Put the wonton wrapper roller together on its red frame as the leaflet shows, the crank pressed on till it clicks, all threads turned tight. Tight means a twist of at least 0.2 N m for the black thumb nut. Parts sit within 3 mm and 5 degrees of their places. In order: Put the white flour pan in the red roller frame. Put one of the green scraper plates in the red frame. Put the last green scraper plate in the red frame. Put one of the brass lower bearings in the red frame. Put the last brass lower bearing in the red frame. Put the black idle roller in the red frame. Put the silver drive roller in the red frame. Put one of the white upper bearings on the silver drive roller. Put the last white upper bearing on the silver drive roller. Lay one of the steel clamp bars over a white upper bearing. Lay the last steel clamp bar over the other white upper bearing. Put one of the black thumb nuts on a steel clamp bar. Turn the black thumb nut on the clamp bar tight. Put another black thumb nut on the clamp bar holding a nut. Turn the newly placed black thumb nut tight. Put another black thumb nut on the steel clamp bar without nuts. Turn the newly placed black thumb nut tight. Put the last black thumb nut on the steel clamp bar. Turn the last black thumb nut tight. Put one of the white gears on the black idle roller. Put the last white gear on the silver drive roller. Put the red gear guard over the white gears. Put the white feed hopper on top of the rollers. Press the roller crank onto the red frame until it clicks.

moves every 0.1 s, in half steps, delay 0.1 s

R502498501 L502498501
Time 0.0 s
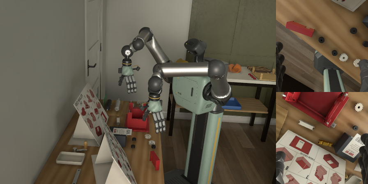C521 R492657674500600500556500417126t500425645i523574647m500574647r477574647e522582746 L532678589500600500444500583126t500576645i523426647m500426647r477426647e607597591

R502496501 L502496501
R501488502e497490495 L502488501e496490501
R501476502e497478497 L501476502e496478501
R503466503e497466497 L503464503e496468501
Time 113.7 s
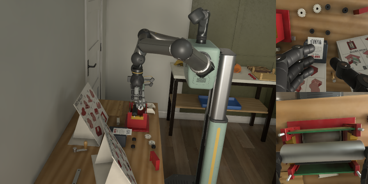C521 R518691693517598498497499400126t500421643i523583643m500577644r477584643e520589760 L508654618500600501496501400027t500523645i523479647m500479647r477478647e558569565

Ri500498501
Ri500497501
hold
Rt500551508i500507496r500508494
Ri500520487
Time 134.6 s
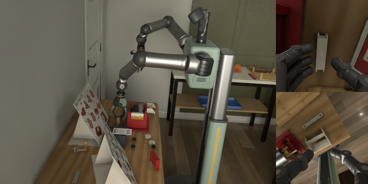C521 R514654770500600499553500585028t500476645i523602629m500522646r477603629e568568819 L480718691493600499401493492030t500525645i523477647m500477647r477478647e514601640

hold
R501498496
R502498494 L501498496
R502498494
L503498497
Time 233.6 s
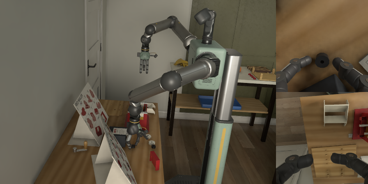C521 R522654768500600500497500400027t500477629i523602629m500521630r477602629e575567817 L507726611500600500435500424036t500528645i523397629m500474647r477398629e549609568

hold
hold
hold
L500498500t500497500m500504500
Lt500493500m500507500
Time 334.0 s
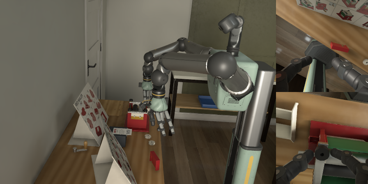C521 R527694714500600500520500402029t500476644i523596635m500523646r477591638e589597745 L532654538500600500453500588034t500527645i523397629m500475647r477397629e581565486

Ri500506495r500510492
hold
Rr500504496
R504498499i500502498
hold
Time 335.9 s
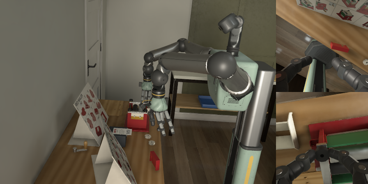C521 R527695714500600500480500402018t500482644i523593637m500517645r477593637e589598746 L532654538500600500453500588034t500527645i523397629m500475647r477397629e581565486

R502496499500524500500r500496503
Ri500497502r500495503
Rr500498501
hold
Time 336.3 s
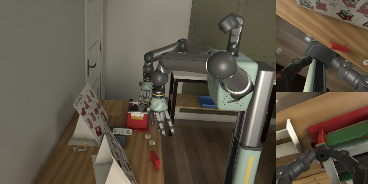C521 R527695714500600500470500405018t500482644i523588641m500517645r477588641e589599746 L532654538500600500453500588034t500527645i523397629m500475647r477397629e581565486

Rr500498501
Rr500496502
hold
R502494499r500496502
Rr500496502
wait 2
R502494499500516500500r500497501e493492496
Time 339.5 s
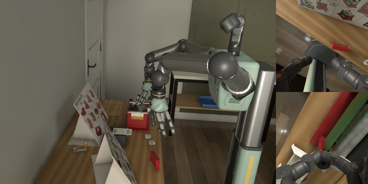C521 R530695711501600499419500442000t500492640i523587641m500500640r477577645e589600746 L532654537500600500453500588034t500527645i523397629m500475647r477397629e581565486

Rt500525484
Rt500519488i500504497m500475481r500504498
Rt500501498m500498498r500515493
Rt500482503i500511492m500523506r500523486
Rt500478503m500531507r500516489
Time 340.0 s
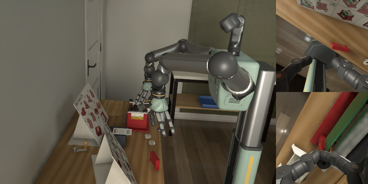C521 R530695711501600499419500442000t500487642i523588640m500502640r477592638e589600746 L532654537500600500453500588034t500527645i523397629m500475647r477397629e581565486

Rm500535508
Rt500489502i500504497m500537508r500504496
Ri500504496m500538507r500504496
Rt500499500i500504496m500540506r500505496
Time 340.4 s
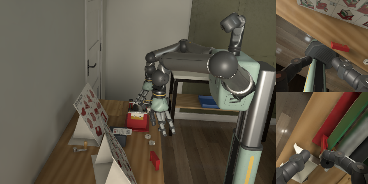C521 R529694712500600499418499442039t500469645i523597634m500527647r477595636e590600746 L532654538500600500453500588034t500527645i523397629m500475647r477397629e581565486

Rm500515501
Rt500501500i500506495m500493499
Rm500485499r500504496
Rm500487499r500504497
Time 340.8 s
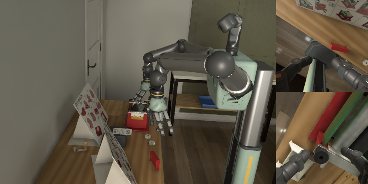C521 R528695713500600499418500442048t500470644i523600632m500535647r477599632e589600746 L531654538500600500453500588034t500527645i523397629m500475647r477397629e581565486

Rt500501500
hold
Rt500501500m500498500
hold
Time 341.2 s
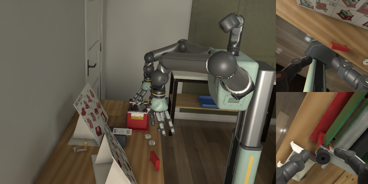C521 R528695713500600499418500442040t500470645i523603629m500528647r477602629e589600746 L532654538500600500453500588034t500527645i523397629m500475647r477397629e581565486

hold
hold
hold
hold
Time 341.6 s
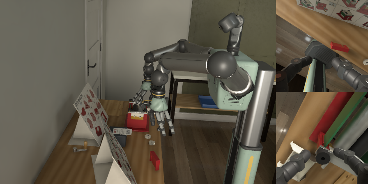C521 R528695713500600499418500442039t500471645i523603629m500527647r477602629e590600746 L532654538500600500453500588034t500527645i523397629m500475647r477397629e581565486

hold
hold
hold
R502500499502502501500
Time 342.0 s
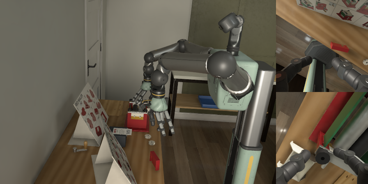C521 R528695713500600499418500442039t500471645i523603629m500527647r477602629e589600746 L532654538500600500453500588034t500527645i523397629m500475647r477397629e581565486

hold
R501500498
hold
hold
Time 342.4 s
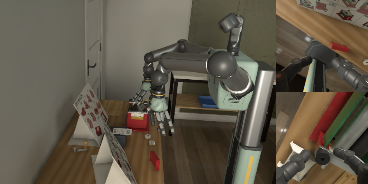C521 R528695713500600500418500443039t500471645i523603629m500527647r477602629e589600746 L532654538500600500453500588034t500527645i523397629m500475647r477397629e581565486

R501482504e500486500
R498466508e499476498
R498460506e501474498
R502468501e499480498
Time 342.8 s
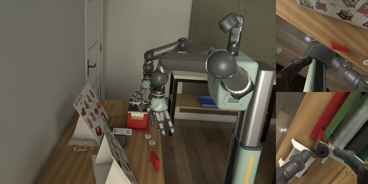C521 R527690714500600500418500443039t500471645i523603629m500527647r477602629e590596746 L532654538500600500453500588034t500527645i523397629m500475647r477397629e581565486

R502480499
hold
hold
hold
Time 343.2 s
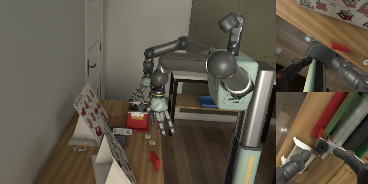C521 R527687714500600500418500443039t500471645i523603629m500527647r477602629e590595746 L532654538500600500453500588034t500527645i523397629m500475647r477397629e581565486

R502498499500484500500
R502498499499466502500
R502498499499444502500
R502498501500430500500
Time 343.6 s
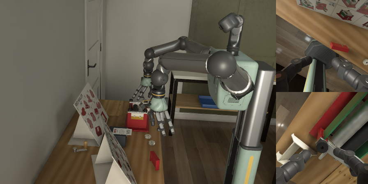C521 R527687714500600500435499424039t500471645i523603629m500527647r477602629e590595746 L532654538500600500453500588034t500527645i523397629m500475647r477397629e581565486

R502498501502424501500e492488493
R501498498502420501500
R502498499500418500500
R502498499500426500500
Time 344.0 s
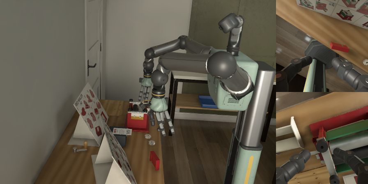C521 R527687714500600500489500401039t500471645i523603629m500527647r477602629e590593746 L532654538500600500453500588034t500527645i523397629m500475647r477397629e581565486

R502498501500456500500
R502498499500484500500
hold
hold
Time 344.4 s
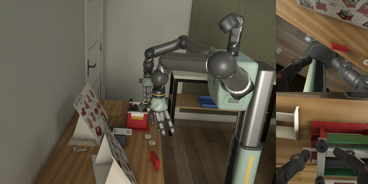C521 R527687714500600500509500400039t500471645i523603629m500527647r477602629e590593746 L532654538500600500453500588034t500527645i523397629m500475647r477397629e581565486

R496496505
R493494510
R496494507
hold
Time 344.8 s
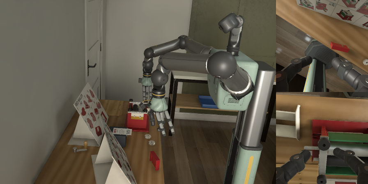C521 R526687715500600500509500400039t500471645i523603629m500527647r477602629e590593745 L532654538500600500453500588034t500527645i523397629m500475647r477397629e581565486

hold
Rt500501500m500498500
R502502499
R502508499t500509498i500498501m500486496r500498502
R503510497t500501500i500500499m500499500r500500499
R505510497t500502500i500500499m500496499r500500499
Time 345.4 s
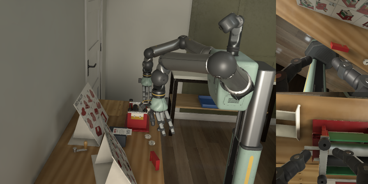C521 R526688715500600500509500400028t500474644i523601630m500520645r477602630e589593745 L532654538500600500453500588034t500527645i523397629m500475647r477397629e581565486

R505510497t500499501i500502499m500505502r500501499
R505508497i500501500
R503508497m500503501
R502510499
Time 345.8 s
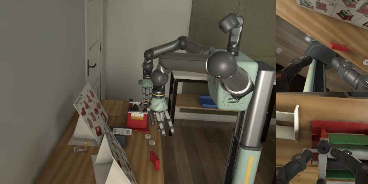C521 R527690715500600500509500400032t500474645i523603629m500524647r477603629e589594745 L532654538500600500453500588034t500527645i523397629m500475647r477397629e581565486

R502510499
R503508497
R505508497
R505508497
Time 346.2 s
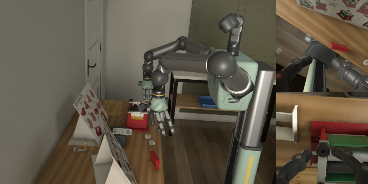C521 R527693714500600500509500400033t500474645i523602629m500524647r477603629e589595745 L532654538500600500453500588034t500527645i523397629m500475647r477397629e581565486

hold
R502500499
hold
hold
R502498499500506500500t500502500m500498500
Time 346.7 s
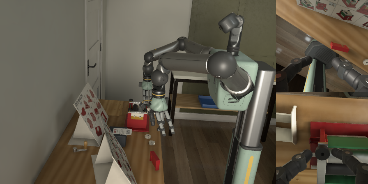C521 R527694714500600500509500400033t500474645i523602629m500524647r477603629e588595745 L532654538500600500453500588034t500527645i523397629m500475647r477397629e581565486

R502498499500510500500t500505500m500494500
R502500499500512500500t500508500m500491500
R502500499500514500500t500511500
R502498499500522500500t500505500m500499500e498496499
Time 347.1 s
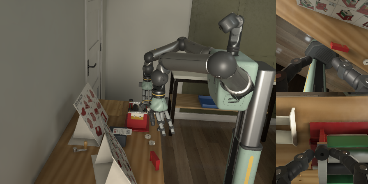C521 R527694714500600500500500400022t500479645i523602629m500519647r477603629e588596745 L532654538500600500453500588034t500527645i523397629m500475647r477397629e581565486

R502498501500530500500t500506498m500488496r500499501
R502500499500532500500t500520490i500497502m500466482r500495504
R502500499500532500500t500532481i500494505m500451465r500494505
R504498499500520500500t500535478i500494505m500449460r500494505
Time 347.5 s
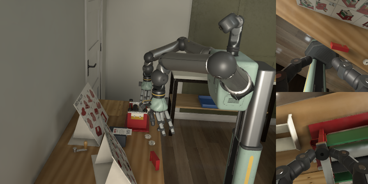C521 R527694714500600500475500403018t500481644i523598633m500517646r477598633e588596745 L532654538500600500453500588034t500527645i523397629m500475647r477397629e581565486

Rt500535478i500494505m500449461r500494505
Rt500534479i500494505r500494505
Ri500493505r500493505
R503496497502504501500i500494504r500493504
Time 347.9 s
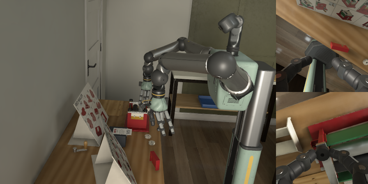C521 R527694714500600500474500403018t500482644i523592638m500518646r477592638e589596745 L532654538500600500453500588034t500527645i523397629m500475647r477397629e581565486

R502496499502520501500
R502496499500538500500i500496502r500495503
R502496499500558500500i500496502r500493504
R502498499500492500500i500495503r500493504
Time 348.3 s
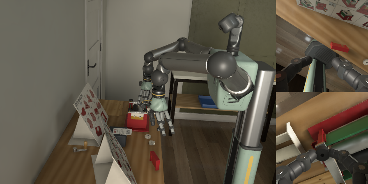C521 R527694714500600500450500414018t500482644i523586641m500518646r477585642e589597746 L532654538500600500453500588034t500527645i523397629m500475647r477397629e581565486

Ri500495503r500496502
Rr500497501
hold
hold
R501498498502516501500r500498501
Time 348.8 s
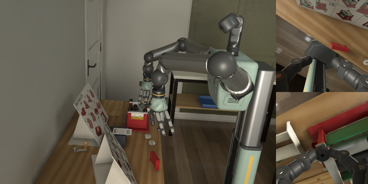C521 R527694714500600500463500407018t500482644i523582644m500518646r477579645e589597746 L532654538500600500453500588034t500527645i523397629m500475647r477397629e581565486

R501498498502532501500
R502498499500538500500
R502498499500538500500e495494496
R502498499500524500500
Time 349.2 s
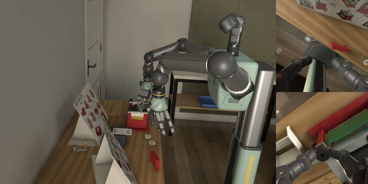C521 R527694714500600500444500417018t500482644i523582644m500518646r477578645e589597746 L532654538500600500453500588034t500527645i523397629m500475647r477397629e581565486

hold
hold
R501498498502498501500t500526486m500458474
R501498498502492501500t500509496m500484494
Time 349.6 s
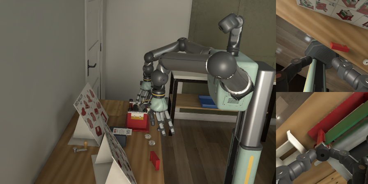C521 R527694714500600500439499421018t500482644i523581644m500518646r477577645e589597745 L532654538500600500453500588034t500527645i523397629m500475647r477397629e581565486

R502498499500488500500t500499500m500500501
R502498501500490500500m500501500
R502498501500494500500
R502496499t500500499m500500499
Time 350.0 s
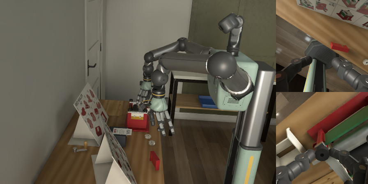C521 R527694714500600500446500416022t500480644i523581644m500520647r477577645e589597746 L532654538500600500453500588034t500527645i523397629m500475647r477397629e581565486

R502486499t500498500m500502500
R502474499t500494500i500507496m500505500r500508496
R502464499t500493501i500512493m500506500r500514492
R502464499t500496501i500515490m500503500r500514492
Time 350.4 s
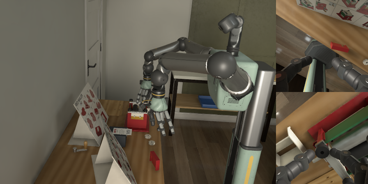C521 R527691714500600500446499416029t500476644i523585642m500523647r477581644e590595746 L532654538500600500453500588034t500527645i523397629m500475647r477397629e581565486

R502476499i500513490r500513491
Rr500512492
Ri500507494r500509493
Rr500506495
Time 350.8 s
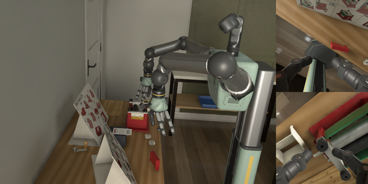C521 R527687714500600500446499416034t500474645i523596635m500525647r477598633e590595746 L532654538500600500453500588034t500527645i523397629m500475647r477397629e581565486

R503496497t500498500i500506495m500501500r500503497
R504478478t500495500m500505500r500502498e486480490
R506460454t500493500i500504496m500507500e483464487
R509460428i500502498e472460477
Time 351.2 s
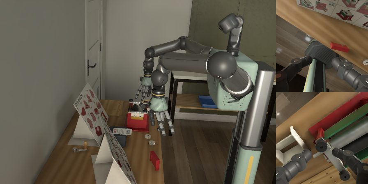C521 R528684711500600500446500416039t500471645i523601630m500528647r477602629e589591745 L532654538500600500453500588034t500527645i523397629m500475647r477397629e581565486

R513472410e461462469
R514486400i500503497
R512496397500502500500i500503497
R512500397
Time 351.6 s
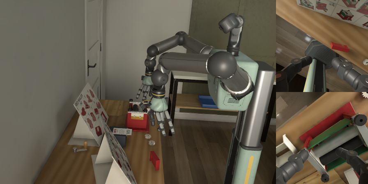C521 R530679691500600500446500416047t500467645i523601631m500532647r477602629e580585738 L532654538500600500453500588034t500527645i523397629m500475647r477397629e581565486

R512498399e441484447
R513498402
R514498398
R514502400
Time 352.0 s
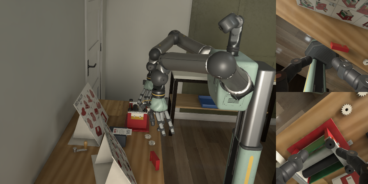C521 R532679666499600500445500416047t500467645i523601631m500532647r477602629e567582726 L532654538500600500453500588034t500527645i523397629m500475647r477397629e581565486

R511510401
R510530411500502500500e445512427
R512550418e447524426
R511568428e453540434
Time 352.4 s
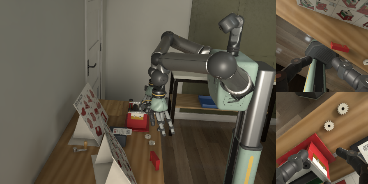C521 R534684647500600501445500417048t500467645i523601631m500532647r477602629e554585709 L532654538500600500453500588034t500527645i523397629m500475647r477397629e581565486

R510576440498500499500e460550438
R508580446e466558446
R506584445e471570445
R506582452
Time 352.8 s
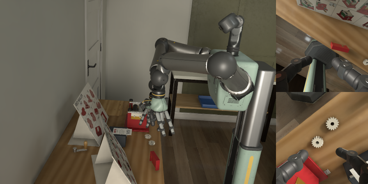C521 R536701633501600500445501417048t500467645i523601631m500532647r477602629e546598696 L532654538500600500453500588034t500527645i523397629m500475647r477397629e581565486

R508580459499502502500
R506572475
R503556490
R502530499
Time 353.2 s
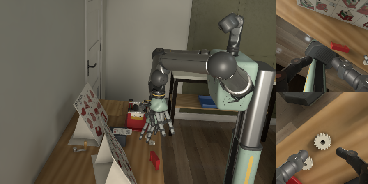C521 R536718626500600501444501417048t500467645i523601631m500532647r477602629e544610688 L532654537500600500453500588034t500527645i523397629m500475647r477397629e581565486

R503508503
hold
hold
hold
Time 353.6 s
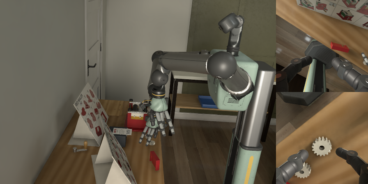C521 R536721625500600500444500417048t500467645i523601631m500532647r477602629e544611688 L532654538500600500453500588034t500527645i523397629m500475647r477397629e581565486

hold
R501498502
R501498504
hold
hold
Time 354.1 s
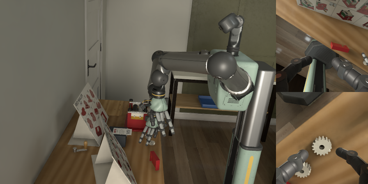C521 R536721626500600500444500417048t500467645i523601631m500532647r477602629e544610688 L532654538500600500453500588034t500527645i523397629m500475647r477397629e581565486

hold
R502502501
R504506501
R504508501
R502510501
